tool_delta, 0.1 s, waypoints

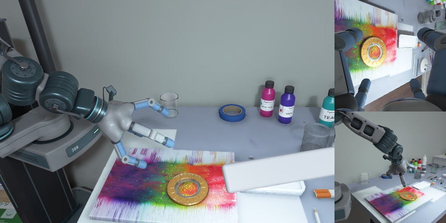R -74 425 587, 68 69 24, 57 -30 -76, 130, tips 0 -74 157, 75 0 158, 0 74 158, -75 0 158. Camera 634, -4 51 86, 100 8 0

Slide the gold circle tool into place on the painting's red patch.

R470514533508491477501t500500500i500500500m500501500r500500500
